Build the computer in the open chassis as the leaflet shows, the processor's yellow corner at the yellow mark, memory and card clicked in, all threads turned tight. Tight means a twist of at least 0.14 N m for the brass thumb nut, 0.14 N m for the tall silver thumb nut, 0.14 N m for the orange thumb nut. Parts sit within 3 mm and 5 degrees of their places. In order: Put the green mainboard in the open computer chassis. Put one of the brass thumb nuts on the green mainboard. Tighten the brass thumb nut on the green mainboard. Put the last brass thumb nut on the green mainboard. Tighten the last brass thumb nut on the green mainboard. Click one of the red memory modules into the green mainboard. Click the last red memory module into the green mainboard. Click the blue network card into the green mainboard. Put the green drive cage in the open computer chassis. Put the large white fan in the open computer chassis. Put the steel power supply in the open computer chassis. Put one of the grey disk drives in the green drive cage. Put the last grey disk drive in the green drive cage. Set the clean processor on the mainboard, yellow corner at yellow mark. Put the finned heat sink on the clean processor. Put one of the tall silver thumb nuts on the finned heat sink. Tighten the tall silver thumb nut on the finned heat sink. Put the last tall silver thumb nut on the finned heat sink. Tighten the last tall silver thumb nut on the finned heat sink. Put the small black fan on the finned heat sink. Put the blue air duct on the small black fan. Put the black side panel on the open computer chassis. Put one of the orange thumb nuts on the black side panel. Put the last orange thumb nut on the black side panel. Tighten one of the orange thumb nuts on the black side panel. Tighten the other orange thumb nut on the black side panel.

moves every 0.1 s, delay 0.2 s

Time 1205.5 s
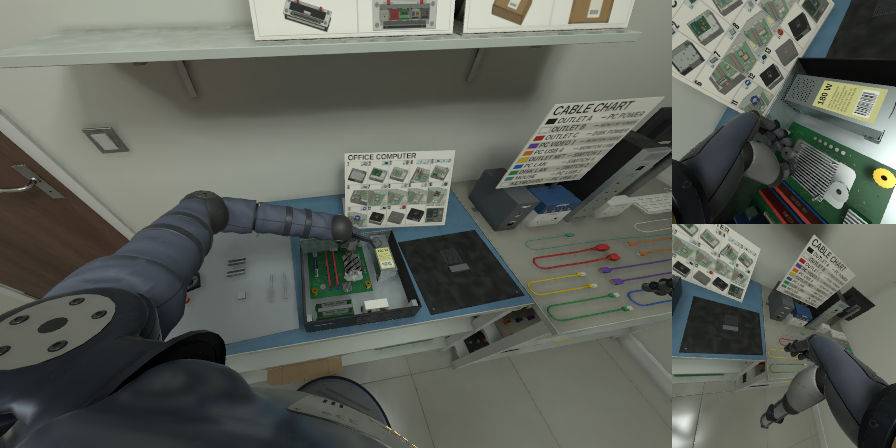C551 R629591280500600500536500593096t515488623i521606624m504606625r487607622l472604602e627552177 L513669362497600491479491403020t516471623i523436625m506438624r490458557l478459551e435593330

L496502503492440497500m500496501l501500501e534515495
L496502501492440496500l501500501e532513494
L498500499495440497500m500499500r500500502l500500502e533512493
L500500497498450499500t499500500i500499500r500500503
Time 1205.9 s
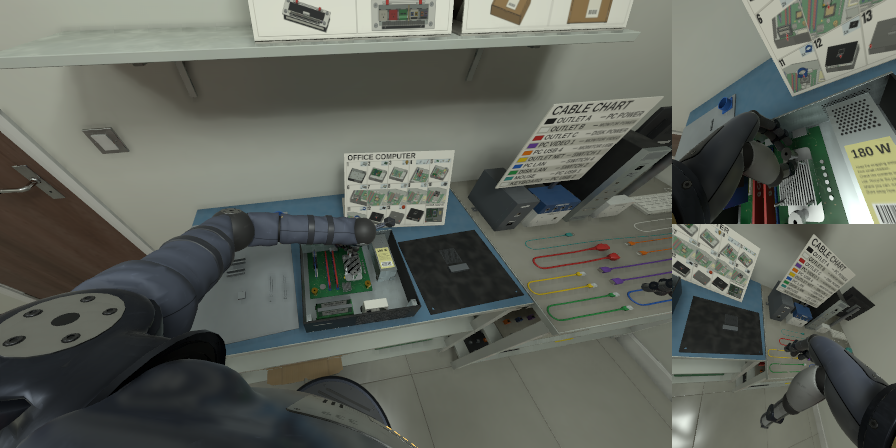C551 R629591280500600500536500593096t515488623i521606624m504606625r487607622l472604602e627552177 L513669363511599488560484422023t516472624i523435625m506434625r490459559l478459552e448599327

L501500498499473500500r500500503
L501500499500492500500l500500502
Lr500500502
L499501500500500500500r500500502
